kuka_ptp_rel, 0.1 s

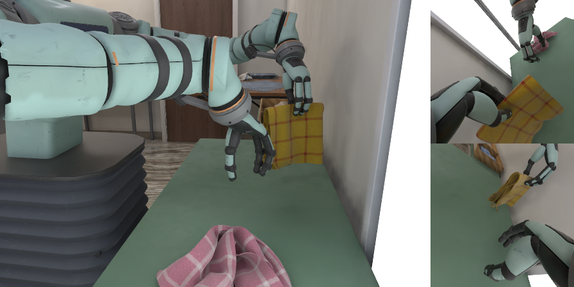R joints 64 68 -58 122 85 -67 43, 460 -147 89, -4 -4 -100, 70 71 -6, 46, tips 13 10 104, 18 69 105, 3 69 105. L joints 75 44 -50 92 103 -75 14, 552 36 160, 3 -5 -100, -42 90 -6, 1, tips 13 -34 103, 17 -47 104, 4 -47 104. Torso joints 224. Base. Camera 489 -668 297, -15 95 -29, 99 15 -1

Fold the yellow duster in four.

R: GRIP(45.7)
L: PTP_REL {A1 0.43, A2 -0.60, A3 -0.86, A4 0.32, A5 -3.74, A6 0.98, A7 4.63}
L: GRIP(0.0)
